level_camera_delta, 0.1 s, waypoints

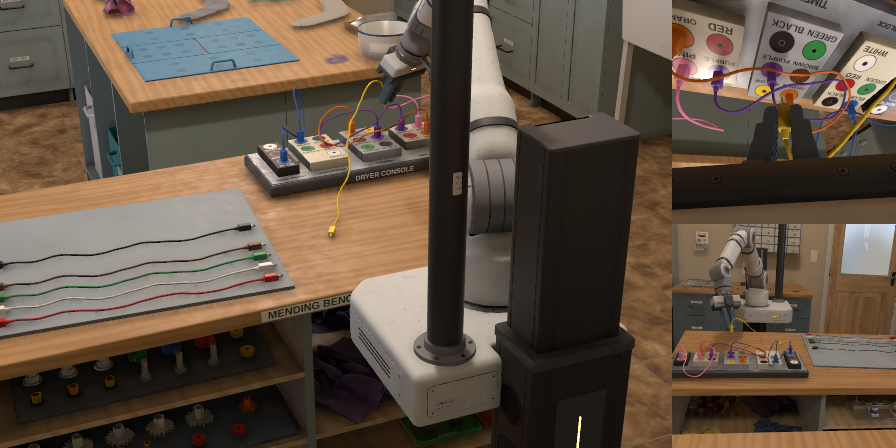R 94 770 2214, -36 86 36, -72 -1 -70, 11. Base. Camera 937, -1 44 90, 100 2 0

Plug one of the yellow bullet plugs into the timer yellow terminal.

R473503529505505504489
